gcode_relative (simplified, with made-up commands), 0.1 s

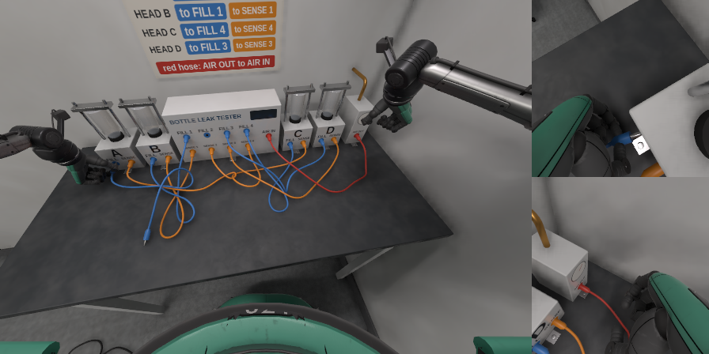R 576 -318 1021, 27 24 -93, 24 -95 -17, 13, tips 17 27 106, 17 67 107, 7 43 74, -10 41 66, -21 39 60. L 515 513 872, 33 -52 -79, 6 -82 57, 1, tips 16 -35 105, 19 -57 107, 7 -45 62, -10 -43 55, -22 -42 51. Base. Head 0 47. Camera 108 0 1350, 63 0 -78, 0 -100 0

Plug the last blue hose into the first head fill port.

T1 G91 G1 X0.0 Y0.0 Z0.0 A0.0 B0.0 C0.0 S12.9
T2 G91 G1 X0.0 Y0.0 Z0.0 A0.0 B0.0 C0.0 S0.0
